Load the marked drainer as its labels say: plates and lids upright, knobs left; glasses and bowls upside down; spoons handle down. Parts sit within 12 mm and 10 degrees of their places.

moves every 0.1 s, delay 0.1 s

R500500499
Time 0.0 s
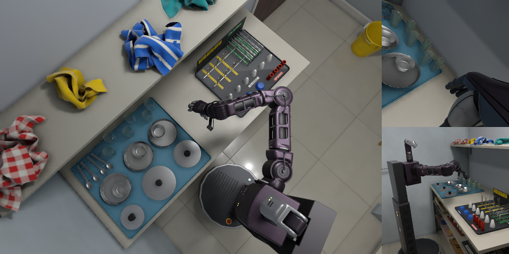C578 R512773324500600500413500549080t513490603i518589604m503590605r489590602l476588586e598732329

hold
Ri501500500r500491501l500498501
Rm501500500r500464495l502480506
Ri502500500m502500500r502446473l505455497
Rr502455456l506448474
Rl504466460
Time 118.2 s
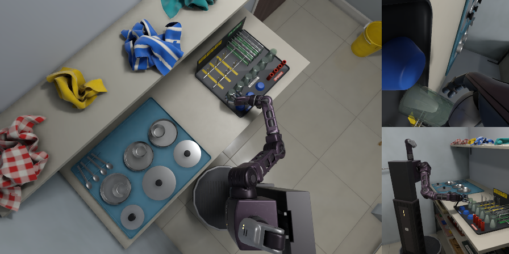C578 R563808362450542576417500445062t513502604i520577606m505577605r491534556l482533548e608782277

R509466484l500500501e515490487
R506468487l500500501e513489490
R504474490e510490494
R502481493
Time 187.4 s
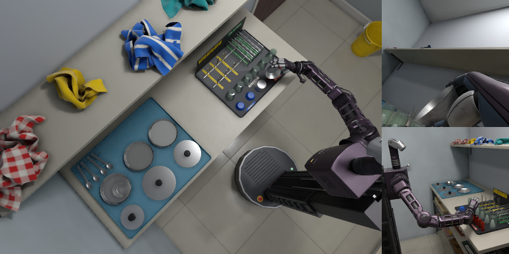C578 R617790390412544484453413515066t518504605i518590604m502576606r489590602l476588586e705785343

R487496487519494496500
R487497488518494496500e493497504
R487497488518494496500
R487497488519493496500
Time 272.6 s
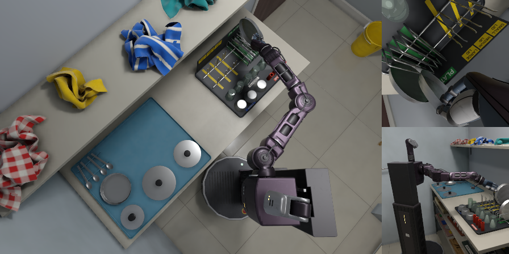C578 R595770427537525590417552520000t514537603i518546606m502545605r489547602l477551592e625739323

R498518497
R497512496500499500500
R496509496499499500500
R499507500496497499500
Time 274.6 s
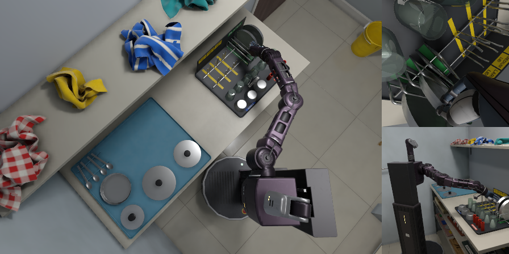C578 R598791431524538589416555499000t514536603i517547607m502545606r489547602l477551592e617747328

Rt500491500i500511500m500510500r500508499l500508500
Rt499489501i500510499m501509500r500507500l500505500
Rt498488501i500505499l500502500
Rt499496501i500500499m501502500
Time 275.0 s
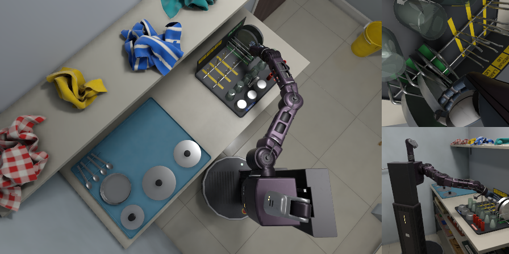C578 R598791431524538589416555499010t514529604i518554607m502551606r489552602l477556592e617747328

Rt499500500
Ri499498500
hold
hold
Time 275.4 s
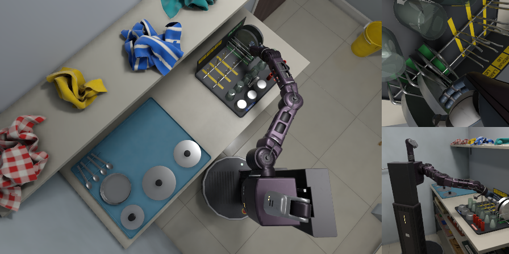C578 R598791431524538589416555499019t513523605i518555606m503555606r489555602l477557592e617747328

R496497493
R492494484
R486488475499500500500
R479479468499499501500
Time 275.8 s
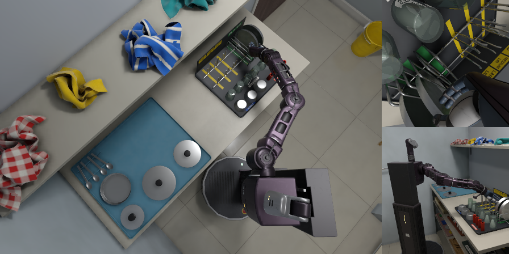C578 R596790428524538589416555500018t512524604i517554606m503555606r489555602l477557592e619745327

R470479464497499503500
R462486462496498504500
R457493461494498505500
R455496460494498506500
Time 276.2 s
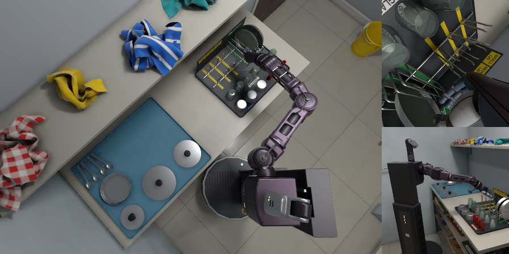C578 R586783415522541588415552497018t512524604i517554606m503555606r489555602l477557592e626733322

R456497460493498506500e503500497
R457497460493497505500e500504500
R456497460493497505500e497506503
R456498460493497505500e495506505
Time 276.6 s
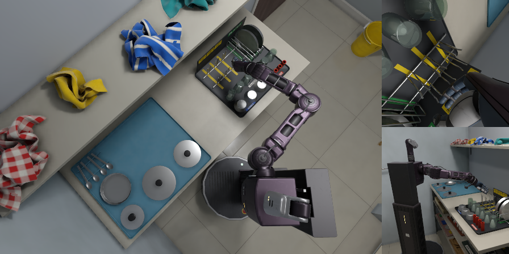C578 R569782399516551585411545489018t512524604i517554606m503555606r489555602l477557592e627732321

R456499459493498505500e493506507
R456499459492498505500e489506510
R456499459492498505500e488508511
R457500459492497505500
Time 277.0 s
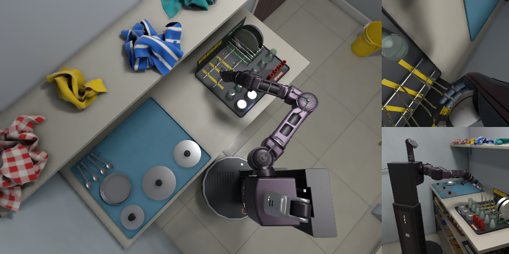C578 R551782383510560580409538483018t512524604i517554606m503555606r489555602l477557592e625734323

R457501459492497505500
R458501459492498504500
R458501458491498504500e476509516
R458502458491498504500
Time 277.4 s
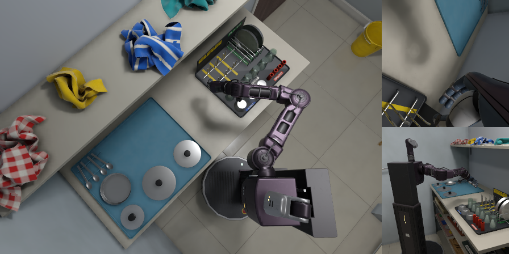C578 R536782369503567574408530477018t512524604i517554606m503555606r489555602l477557592e618737328

R458503459491498504500
R458504458491498504500
R459504458491498504500
R459504458491498503500
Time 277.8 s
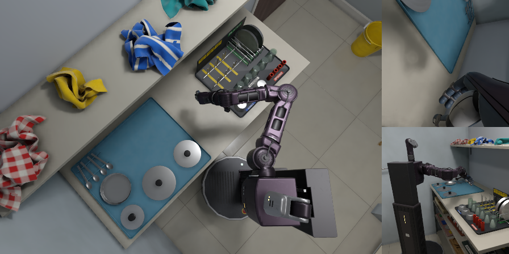C578 R520784352498576565407522471018t512524604i517554606m503555606r489555602l477557592e606739335

R459505458491498503500e457503513
R459505458491498503500
R460506457490498503500
R460506457490498503500
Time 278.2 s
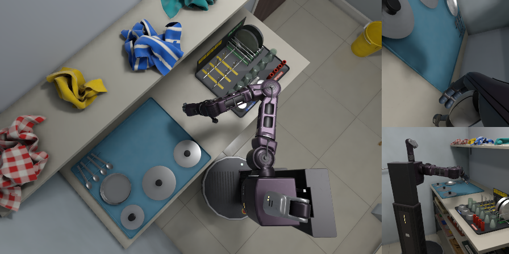C578 R502786333493584554407513466018t512524604i517554606m503555606r489555602l477557592e588739341

R461507457490499502500
R461507457490499502500
R461508457490499502500
R461508458491498502500
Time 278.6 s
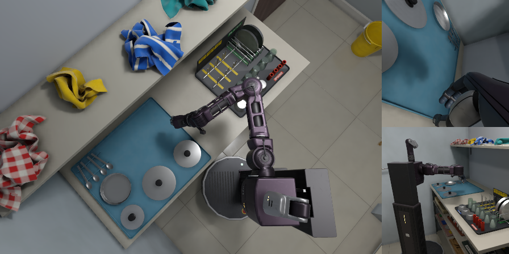C578 R488789318490590543407507464018t512524604i517554606m503555606r489555602l477557592e568738341

R462508458491498502500e452497490
R463508457490499502500e454497486
R463508457490499502500
R463509457490499501500
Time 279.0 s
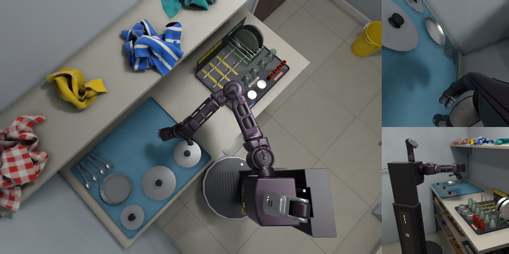C578 R472792301487594530408500461018t512524604i517554606m503555606r489555602l477557592e547736337

R462510457490499501500
R462510457490499501500
R463510457490499501500
R463510456490499501500e465508471
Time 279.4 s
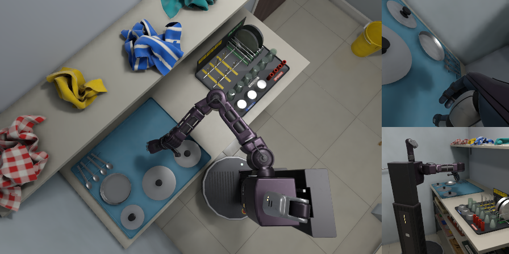C578 R455797281486598515408493461018t512524604i517554606m503555606r489555602l477557592e530739328

R464511457490499500500e466508468
R464510457490499500500e466509464
R464510457490499500500
R464510457490499500500
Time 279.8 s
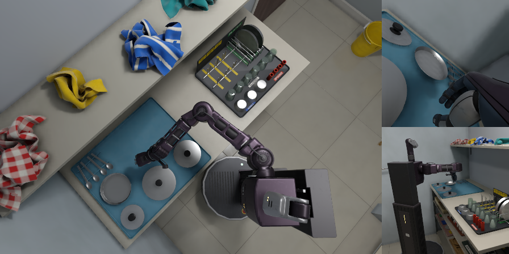C578 R440801263487599501409488461018t512524604i517554606m503555606r489555602l477557592e516742314

R465510459491500500500
R468510462491500499500
R473508469493500500500
R480505477495499500500
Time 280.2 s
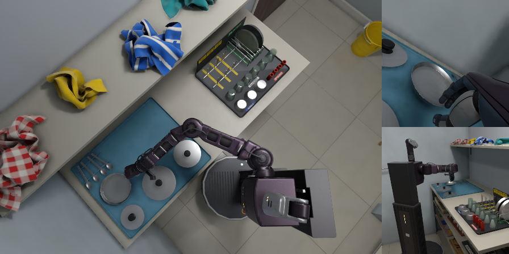C578 R426806246488599488409485462018t512524604i517554606m503555606r489555602l477557592e505747297

R489503486497500500500
R496501494498500501500
hold
hold
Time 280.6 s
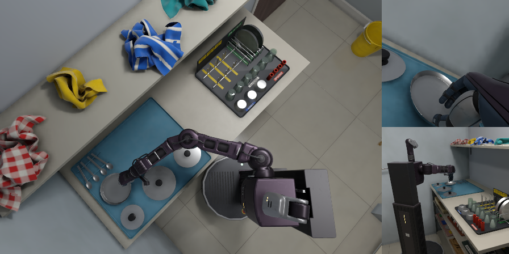C578 R420808239489598482409483462018t512524604i517554606m503555606r489555602l477557592e502751288

hold
hold
hold
hold
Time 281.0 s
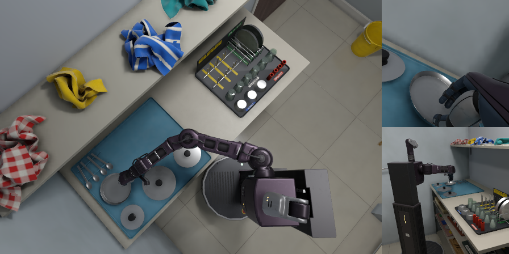C578 R420808239488598482409482462018t512524604i517554606m503555606r489555602l477557592e502751288

R503499500
hold
hold
hold
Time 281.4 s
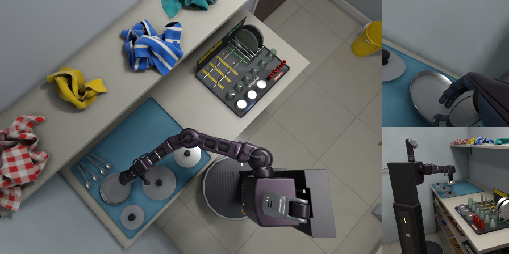C578 R421808240488598482409482462018t512524604i517554606m503555606r489555602l477557592e503751289

R500509499
R499519498500500499500
R498528497
R497530497
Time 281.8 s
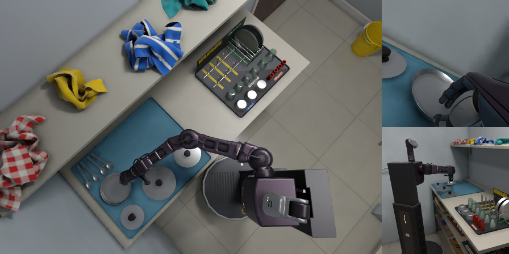C578 R420811240489598482409483462018t512524604i517554606m503555606r489555602l477557592e502753287

R498525498
R499518499
R500509499
hold
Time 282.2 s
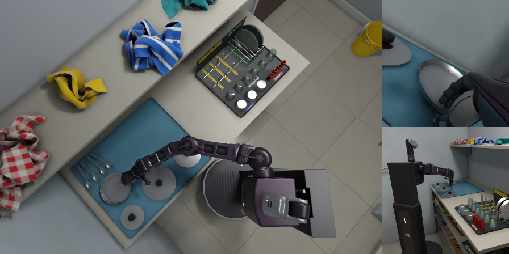C578 R419821239489598482409483462018t512524604i517554606m503555606r489555602l477557592e503761281

hold
hold
Rt500504500i500494499m500494499r500496500l500495500
hold
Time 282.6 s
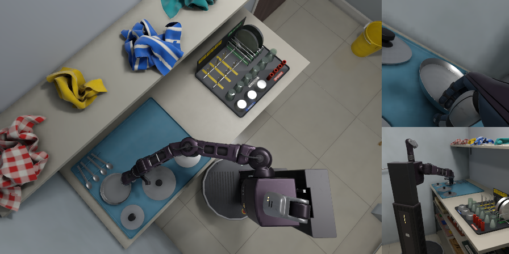C578 R419822239489598482409483463018t512524604i517554606m503555606r489555602l477557592e503761280

Ri500494500m500494500r500495500l500495500
Rt500504500i500496500m500495500r500495500l500501500
Rt500504500i500496500r500495500
Rt500504500i500495500m500495500r500495500
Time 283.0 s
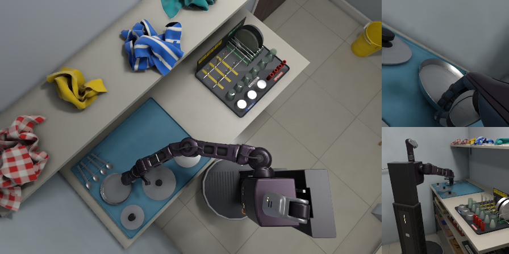C578 R419822239489598482409483462007t513528604i517548605m503549605r489550602l477553592e503761280

Rt500504500i500495500m500495500r501500500
Rt500499500m500495500
Rt501507498i500496498m501499499r501498499l500499500
Rt503523490i499488494m501495497r500497499
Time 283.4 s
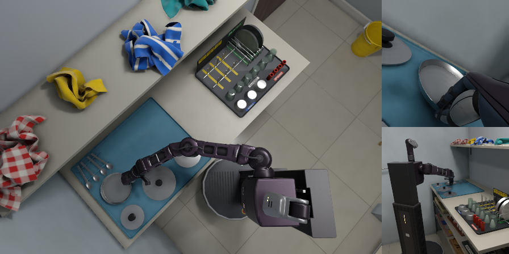C578 R419821239489598482409482462001t512531605i517544606m503545605r490549602l477555592e503761280

Rt505536479i499482490m501492495r500495498l500498499
Rt506537475i499479488m501491495r500495498l500497499
Rt506536476i499479488m500491495r501494498
Rm500491496l500499500
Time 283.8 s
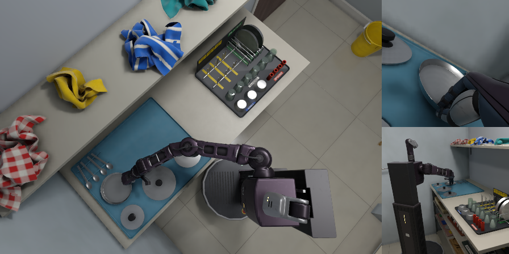C578 R419822239489598482409483462000t512533604i517543605m504544604r489548602l477553591e503761280

hold
Rl500499500
hold
Rt507535477
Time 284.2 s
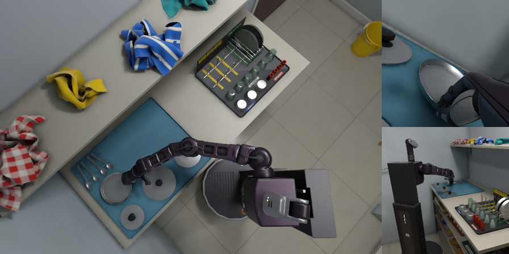C578 R419822239489598482409482462000t513534604i518543605m503544604r490547602l477552591e503761280

hold
hold
hold
hold
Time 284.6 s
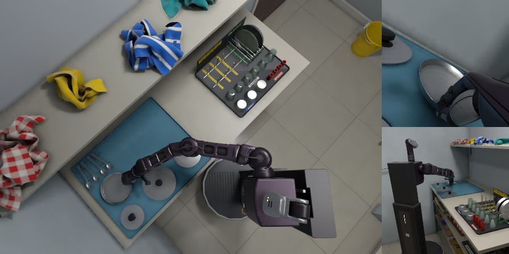C578 R419822239489598482409482462000t513534604i518543605m503544604r490547602l477551591e503761280

hold
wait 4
R498490498
R495479496
R493469495
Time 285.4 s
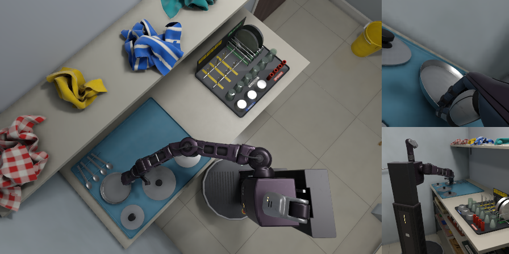C578 R418820239489598482409483462000t513534604i518543605m503544604r490546602l477551591e503761280

R493465495e494478500
R492462495
R492461495i498477487
R495458496t504533479r500497499
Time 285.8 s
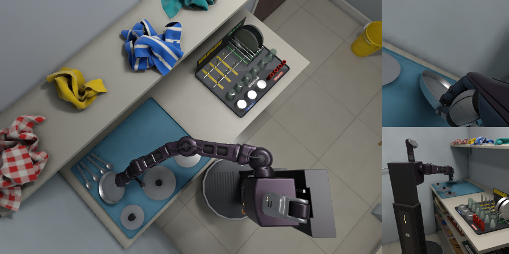C578 R415808237489598482409483462000t515535603i518545606m503544604r490545602l477551591e500753280

R499456500t503531479
R512459511500499500500t502530480i498474485r500498499
R525465522499497499500e513475547
R537476534499496499500
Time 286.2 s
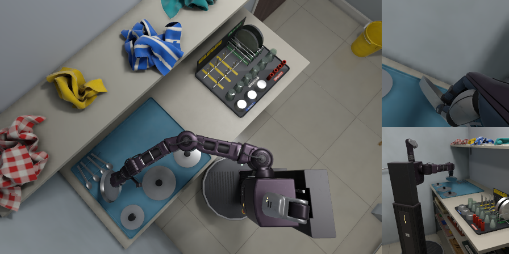C578 R416790239490598482409483462000t515538602i517547606m503544605r490545602l477551591e500744284

R542485539498496499500
R544490540
R543490540499497500500
R542490540
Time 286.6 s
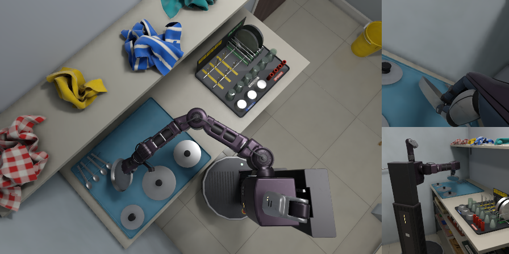C578 R432784255491598480411483458000t515538602i518547606m503544605r490545602l477551591e510738308

R542490541501498501500
R542490542e544494540
R542490542502500502500e547493534
R542490543503501502500
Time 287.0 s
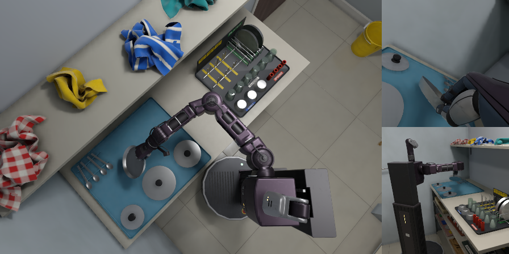C578 R448780272490598481412483456000t515538602i518547606m503544605r490545602l477551591e526736325

R541491542504502502500
R541491543505502501500
R541491543506502501500
R540491542506503501500
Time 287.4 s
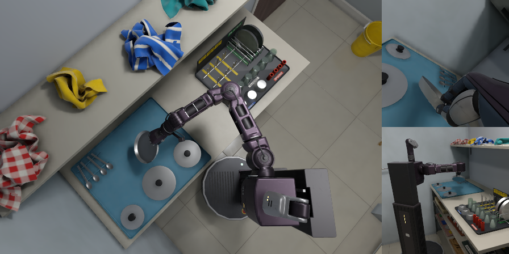C578 R462777287488598486411483458000t515538602i518547606m503544605r490545602l477551591e546735336

R540492542507503501500
R540492543508503501500
R539492542509504500500
R539492542509504500500
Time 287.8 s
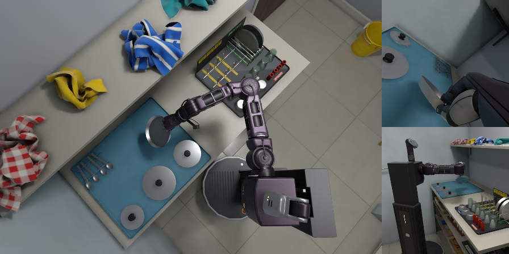C578 R478774305485599495410485460000t515538602i518547606m503544605r490545602l477551591e566736341

R539492542510504500500
R540492543511504499500e544508495
R539492542512504498500
R538492541512504498500
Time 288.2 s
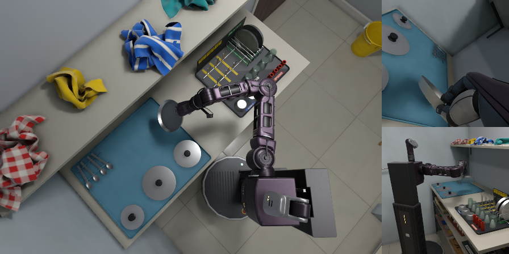C578 R495771325486598511407491464000t515538602i518546606m503544605r490545602l477551591e585738341

R539491542512504497500
R539491541512504497500
R538491540513504496500
R538491540514504496500e527504489
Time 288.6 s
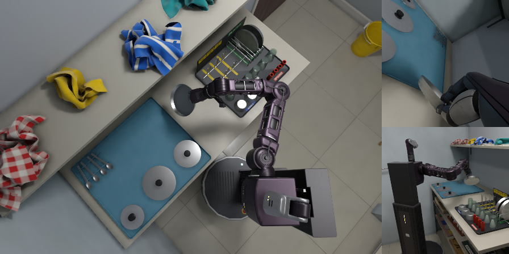C578 R509768340490596526405499468000t515538602i518546606m503544605r490545602l477551591e599740338

R538490540514504496500e525502489
R539490540514504495500e526492488
R539490540514503494500e523487489
R538489539514503493500e518490490
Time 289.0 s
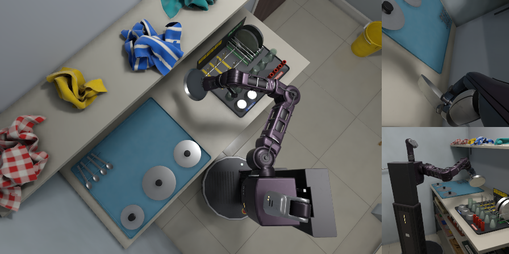C578 R527764360498589546404511475000t515538602i518546606m503544605r490546602l477551591e610739333

R538489538514503493500
R538488538514504493500e516483489
R538489539514504493500
R538488538515503492500
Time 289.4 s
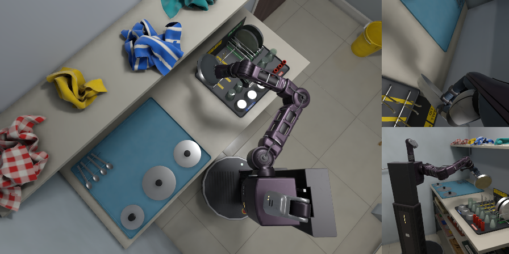C578 R543759377509579561405525482000t515538602i518546606m503545605r490546602l477551591e617734329

R539487538515503492500
R538486538515503491500
R538487538514503491500e504502497
R538487538514503490500e503504498
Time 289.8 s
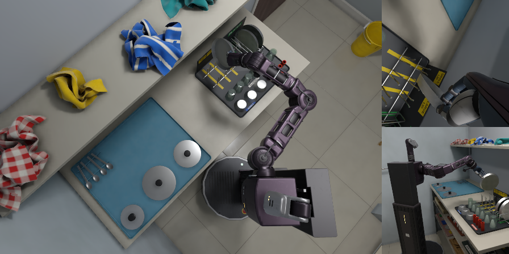C578 R559754393520563575408538492000t515538602i518546606m503545605r490547602l477551591e622730325

R539486537514503490500
R539486537514503490500t504529481
R538486537513503490500t503529481
R535486534512503490500t503529480
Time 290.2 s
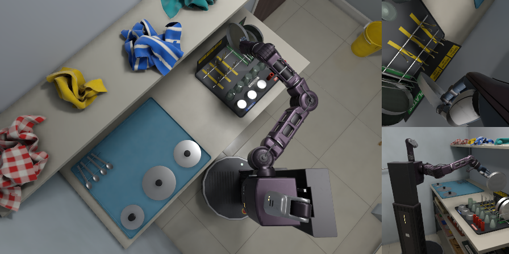C578 R576748410530545584414550504000t515538602i518546606m503545605r490547602l477551591e623730325

R531487531511503491500t502529480
R524490524509502493500
R516493516507501495500
R507496507
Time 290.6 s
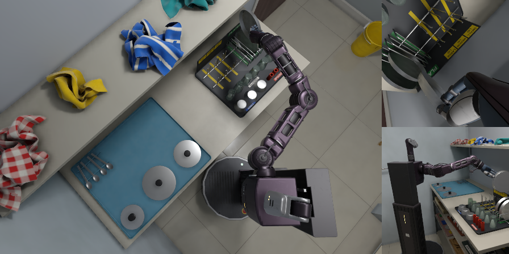C578 R588744422537530588420559514000t515538602i518546606m503545605r490547603l477551591e622728325

hold
hold
hold
hold
R498499498
